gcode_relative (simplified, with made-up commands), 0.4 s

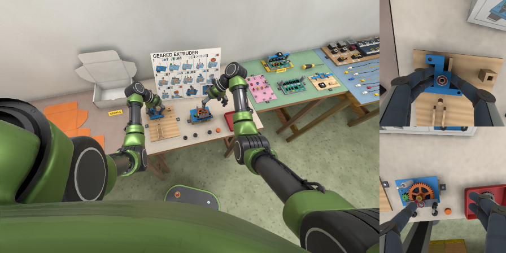R 614 -5 127, 0 0 -100, 45 -89 0, 100, tips 0 -59 146, 12 58 147, -12 58 147. L 551 331 26, -2 3 -100, 45 -89 -4, 28, tips 0 22 146, 12 -23 147, -12 -23 147. Base. Head 13 63. Camera 96 15 861, 44 10 -89, 22 -98 0

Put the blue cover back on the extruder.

T1 G91 G1 X-1.9 Y0.7 Z-0.7 A0.0 B0.0 C0.0 S100.4
T2 G91 G1 X-0.1 Y-0.7 Z12.0 A0.0 B0.0 C0.0 S10.7
T2 M100 (thumb) 0.0 -13.1 -5.2
T2 M100 (index) 0.0 11.1 -3.3
T2 M100 (middle) 0.0 12.0 -3.4
